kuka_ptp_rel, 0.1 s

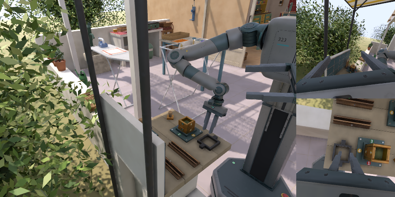R joints 65 47 -115 136 -149 79 -76, 388 -216 876, 25 -1 -97, -2 -100 0, 34. L joints 35 17 -13 134 -118 72 17, 567 20 1322, 50 -86 -12, -81 -51 30, 128. Torso joints 861. Camera 1176 265 1583, -52 -70 -49, -79 61 -4

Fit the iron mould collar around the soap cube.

R: PTP_REL {A1 -0.16, A2 -0.55, A3 0.15, A4 -0.38, A5 0.38, A6 0.11, A7 0.12}
